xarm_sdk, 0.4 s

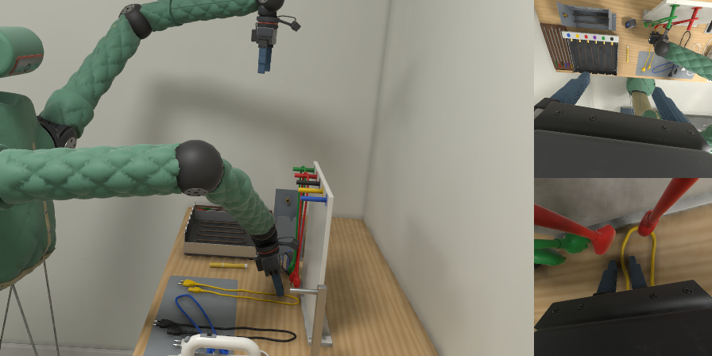R 779 283 18, 33 5 -94, 14 -99 0, 22. L 655 489 641, 0 0 -100, 0 -100 0, 110. Camera 895 -1323 760, -11 96 -25, 99 13 8
right.set_servo_cartesian([779.2, 283.1, 17.6, -180.0, -19.8, 8.2])
right.set_gripper_position(167)
left.set_servo_cartesian([654.8, 488.9, 640.9, 179.9, 0.1, 0.0])
left.set_gripper_position(850)

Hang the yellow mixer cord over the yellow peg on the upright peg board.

right.set_servo_cartesian([781.0, 282.8, 10.5, -179.8, -20.0, 8.2])
left.set_servo_cartesian([653.5, 488.6, 641.6, 179.9, 0.0, 0.0])
